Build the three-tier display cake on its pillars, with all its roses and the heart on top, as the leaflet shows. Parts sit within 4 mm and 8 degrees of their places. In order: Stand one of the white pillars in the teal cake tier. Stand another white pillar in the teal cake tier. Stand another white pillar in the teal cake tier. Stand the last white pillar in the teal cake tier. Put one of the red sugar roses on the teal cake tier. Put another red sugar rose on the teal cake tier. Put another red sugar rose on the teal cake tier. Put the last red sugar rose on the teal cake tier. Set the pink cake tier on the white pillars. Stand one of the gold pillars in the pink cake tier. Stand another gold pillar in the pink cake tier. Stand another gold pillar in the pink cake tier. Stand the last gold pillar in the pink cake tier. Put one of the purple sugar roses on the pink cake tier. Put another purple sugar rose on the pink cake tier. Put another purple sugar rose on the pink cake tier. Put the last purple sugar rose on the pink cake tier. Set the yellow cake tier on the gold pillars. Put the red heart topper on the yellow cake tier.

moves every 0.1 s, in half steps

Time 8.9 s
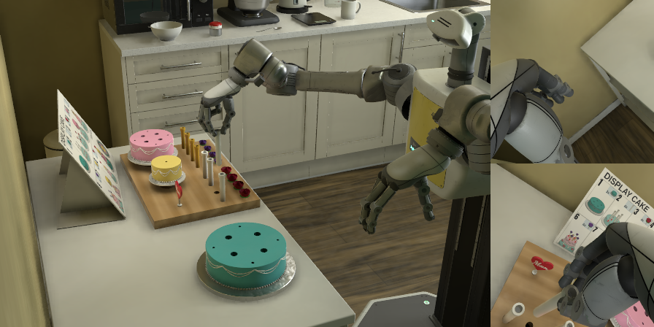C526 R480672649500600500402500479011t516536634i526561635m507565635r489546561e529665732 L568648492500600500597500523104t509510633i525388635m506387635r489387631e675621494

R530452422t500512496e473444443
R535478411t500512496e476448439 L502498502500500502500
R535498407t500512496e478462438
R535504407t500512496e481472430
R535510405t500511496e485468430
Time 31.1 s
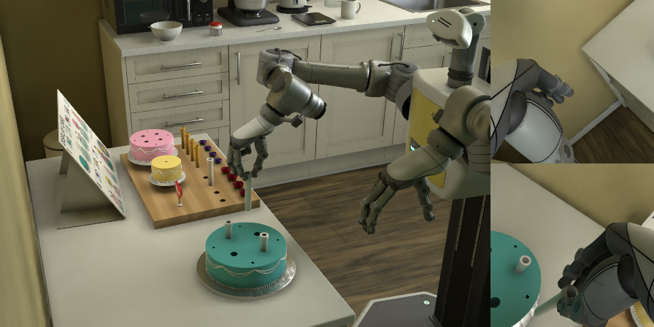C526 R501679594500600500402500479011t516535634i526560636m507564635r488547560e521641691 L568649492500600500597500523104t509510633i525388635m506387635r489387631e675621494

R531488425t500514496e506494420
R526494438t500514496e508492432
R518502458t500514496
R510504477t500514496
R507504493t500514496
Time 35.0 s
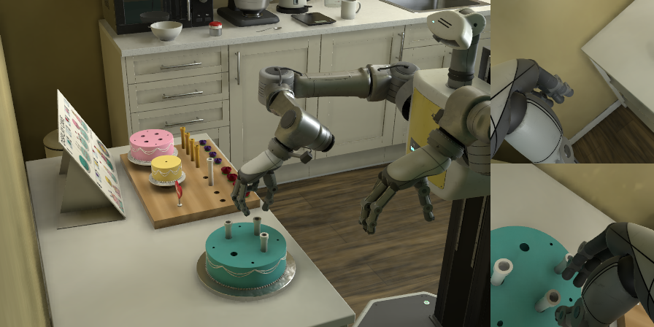C526 R505697583500600500402500479033t515526634i526575636m507575635r489544570e521650680 L568648492500600500597500523104t509510633i525388635m506387635r489387631e675622494

R468476587e494486586 Le494500497
R464486599e497498596
R464494601e503498595
R464500599500500500500
R464500599
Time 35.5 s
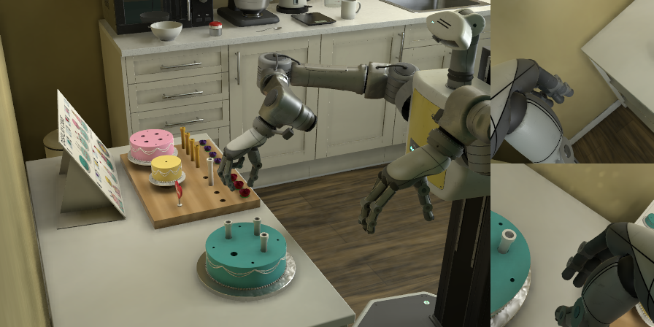C526 R494693609499600499402499479033t515526634i526575636m507575635r489544571e521649705 L568648493500600500597500523104t509510633i525388635m506387635r489387631e675622494

R464502599
R464504601e523500591
R464504599e528496585 Le496494500
R464504599
R464504599
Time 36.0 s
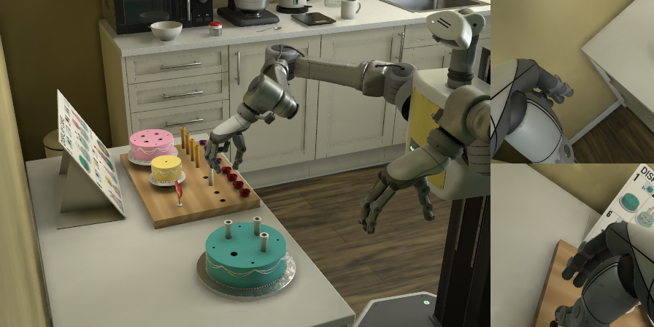C526 R485693633500600499402499478033t515526634i526575636m507575635r489544571e528649730 L568648493500600500597500523104t509510633i525388635m506387635r489387631e675622494

R464506599
R464508599
R465510597e540496566
R468510587e535492552
R475512572
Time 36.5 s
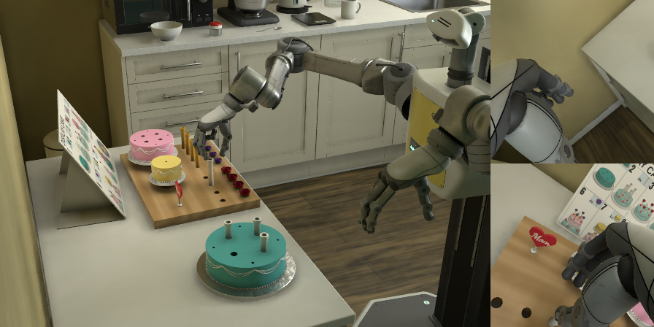C526 R474696661500600499402500478033t515526634i526575636m507575635r489544571e539648749 L568648493499600500597500523104t509510633i525388635m506387635r489387631e676621494

R483514549
R491512527
R497506512
R502502504
hold
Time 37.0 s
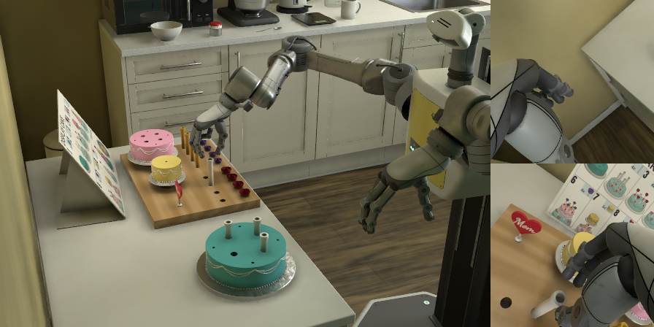C526 R472699669500600499402500479033t515526634i526575636m507575635r489544571e542649753 L568648493500600500597500523104t509510633i525388635m506387635r489387631e675622494

hold
R502512500t500502500i500497500m500498500
R502524500t501505500i500494500m500495500
R502526500i500494500m500495500
R504522500t501504500i500494500m500495500
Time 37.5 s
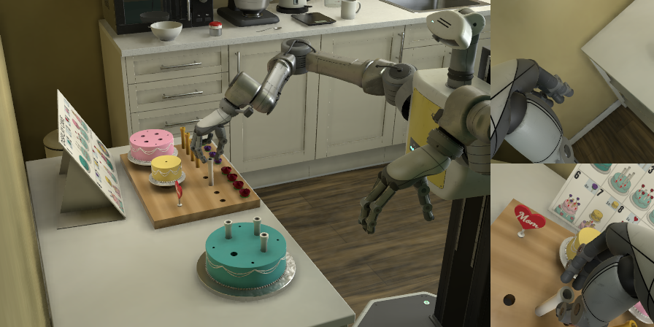C526 R472704668500600500402500479023t515531634i526569636m507570635r489544571e542651753 L568648493500600500597500523104t509510633i525388635m506387635r489387631e675622494

R504512502t501504500i500494500m500495500
Ri500494500m500495500
Rt501504500i500493500m500495500
Rt501504500i500493499m500494499
Rt500501500i499498499m500499499
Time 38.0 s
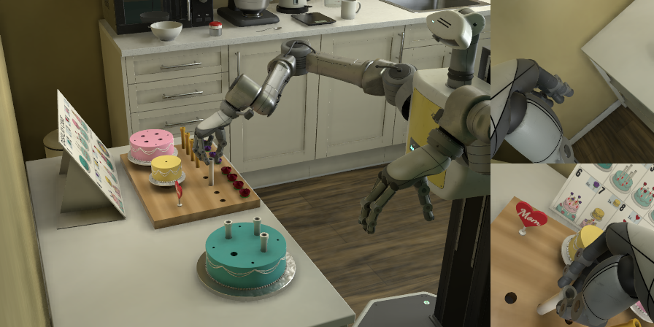C526 R472705668500600500402500479013t516533635i527561636m507564636r489544571e542652753 L568648493500600500597500523104t509510633i525388635m506387635r489387631e675622494

Rt501507498i499497499m500498499r500500499
Rt501513496i498496498m500496498r500500497
R502496500t501515495i498493497m500494497
R502484500t501513496m499493497r500500497
R502472502t501514496i499492497m499492497r500500497
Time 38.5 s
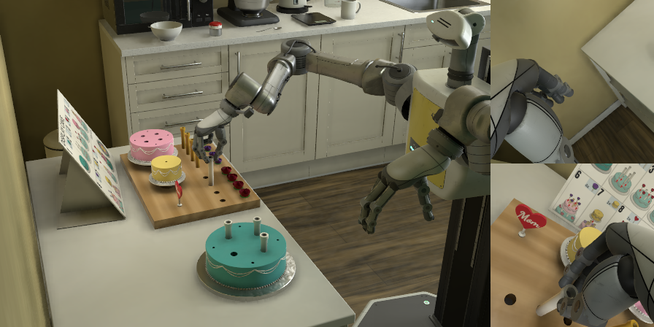C526 R472703668500600499402499479011t516535634i525561635m507564635r489544567e542652753 L568648493500600500597500523104t509510633i525388635m506387635r489387631e675622494

R502462502t501514496r500500497
R502458498t501514496r500501497
R504448482t501514496m500494498r500501497
R507440465t500512497i498493498m500495498r500501497
R512442439t500509497i498494498m500496498r500501497e470472455
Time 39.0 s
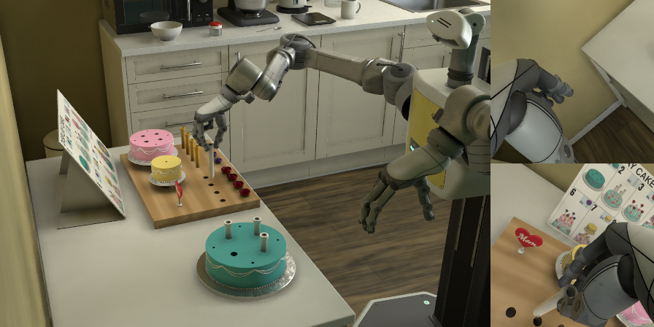C526 R473691664500600499402499479010t516536634i526561635m506563635r489545563e540646750 L568648493500600500597500523104t509510633i525388635m506387635r489387631e675622494

R518448419t500509497
R519458407t500510497r500501499
R519468405t500510497i499494498r500501499
R519472403t500510498m500496499
R519476403t500511497e464486412
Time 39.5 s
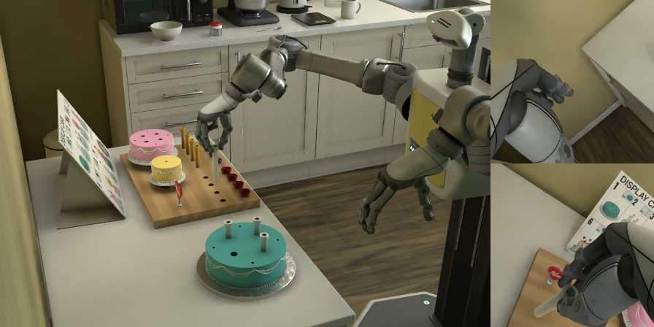C526 R478680637500600500402500479011t516535634i526561635m506563635r489546560e529642731 L568648493500600500597500523104t509510633i525388635m506387635r489387631e675622494

R519480401t500510497
R519480403t500510497m500495498
R519480403t500510497i498494498
R519482401t500510497
R521482402t500511497i498493498e489484403
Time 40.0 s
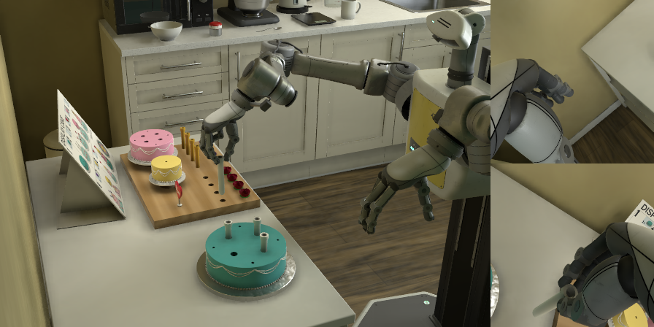C526 R483676609500600500402500479011t516535634i526561636m507563636r489546560e523639706 L568648492500600500597500523104t509510633i525388635m506387635r489387631e675622494

R521482402t500512497
R519482403t500512496m500494497
R519484403t500510497m500495498
R519486403t500512496
R519490401t500513496i498492497m500494497e518488399
